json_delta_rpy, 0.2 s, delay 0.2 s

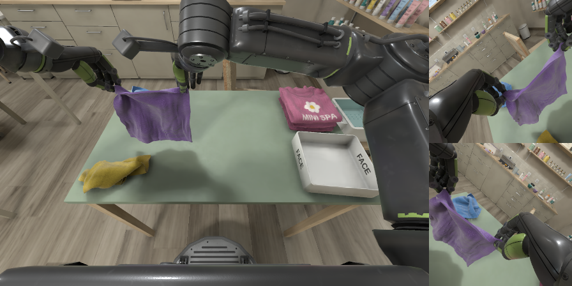R 470 83 276, 18 14 -97, 94 26 21, 0, tips 17 44 122, 21 59 126, 4 54 124, -12 52 122, -27 53 109. L 467 269 276, 18 -13 -98, -96 22 -20, 0, tips 17 -49 121, 26 -61 126, 5 -49 122, -13 -51 121, -27 -53 109. Base. Head 0 52. Camera 97 2 522, 62 0 -79, 0 -100 0

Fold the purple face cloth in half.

{"right": {"position": {"x": -7.2, "y": -33.0, "z": 3.5}, "rotation": {"roll": 0.7, "pitch": -0.6, "yaw": -1.0}}, "left": {"position": {"x": -6.9, "y": -32.2, "z": 2.2}, "rotation": {"roll": -0.4, "pitch": -0.4, "yaw": -0.3}}}
